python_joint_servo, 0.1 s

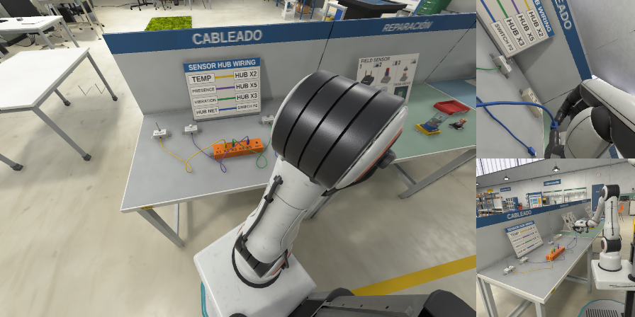R joints 81 1 133 -49 -46 25, 295 -546 137, 21 -62 -75, 83 -29 47, 1, tips 24 51 154, 26 82 156, 9 64 89, -14 61 79, -31 60 72. Torso joints 447. Base. Camera 4 113 658, 53 -35 -77, -55 -84 0
arm.servo_j([1.410, 0.022, 2.322, -0.851, -0.802, 0.428])
arm.gripper.move(0.001)
arm.move_thumb(0.024, 0.051, 0.154)
arm.move_index(0.026, 0.082, 0.156)
arm.move_middle(0.009, 0.064, 0.089)
arm.move_ring(-0.014, 0.061, 0.079)
arm.move_little(-0.031, 0.060, 0.072)
torso.move(0.447)
base.move(0.000, 0.000, 0.000)

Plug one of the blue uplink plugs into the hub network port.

arm.servo_j([1.398, -0.005, 2.332, -1.006, -0.869, 0.749])
arm.gripper.move(0.000)
arm.move_thumb(0.025, 0.060, 0.150)
arm.move_index(0.027, 0.073, 0.152)
arm.move_ring(-0.014, 0.062, 0.079)
arm.move_little(-0.030, 0.059, 0.072)
